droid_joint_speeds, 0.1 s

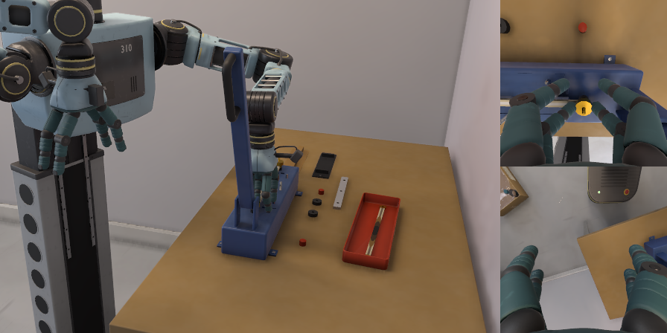R joints -3 119 24 132 -55 84 137, 329 -262 304, 0 0 -100, 0 100 0, 112, tips 19 -66 131, 19 66 131, -19 66 131, -19 -66 131. L joints 74 40 -86 108 -107 88 -2, 446 124 99, 7 2 -100, 34 -94 0, 35, tips 19 26 131, 19 -26 131, -19 -17 132, -19 18 133. Torso joints 708. Base. Camera 1034 -813 640, -51 77 -38, 82 57 3

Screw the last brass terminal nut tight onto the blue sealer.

[0.01, -0.01, -0.01, 0.00, -0.01, 0.01, -0.01, 0.00, 0.000, 0.000, 0.000, 0.000, 0.000, 0.000, 0.000, 0.000, 0.000, 0.000, 0.000, 0.000, 0.00, -0.01, 0.00, -0.01, 0.00, 0.01, 0.00, 0.69, 0.000, 0.000, 0.000, 0.000, 0.000, 0.000, 0.000, 0.015, -0.010, 0.000, 0.000, 0.000, 0.000, 0.000, 0.000, 0.00]
